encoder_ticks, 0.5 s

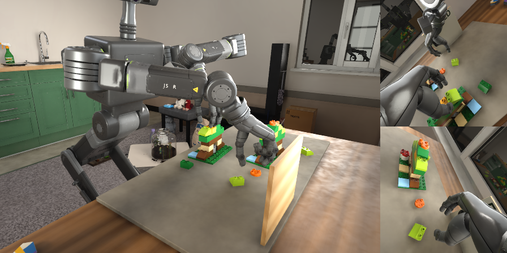R joints 100 30 -99 68 103 -46 -14, 661 -118 831, 0 0 -100, 67 74 0, 42, tips 14 18 124, 24 75 125, 6 75 125, -10 40 66, -22 39 59. L joints 110 16 -97 113 61 -80 90, 463 -43 884, 0 0 -100, -98 19 0, 41, tips 14 -19 124, 24 -74 125, 7 -75 126, -10 -40 66, -22 -39 60. Torso joints 188. Base. Camera 880 -691 1117, -57 76 -31, 80 60 1
3188,2392,925,2821,3215,1520,1887,42,14,18,124,24,75,125,6,75,125,-10,40,66,-22,39,59,3295,2230,946,3330,2738,1132,3075,41,14,-19,124,24,-74,125,7,-75,126,-10,-40,66,-22,-39,60,188,0,0,2048

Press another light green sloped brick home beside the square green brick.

3188,2392,925,2821,3215,1520,1887,42,14,18,124,24,75,125,6,75,125,-10,40,66,-21,39,59,3272,2216,927,3330,2706,1118,3118,41,15,-18,125,24,-74,125,7,-75,125,-10,-40,66,-21,-39,60,188,0,0,2048
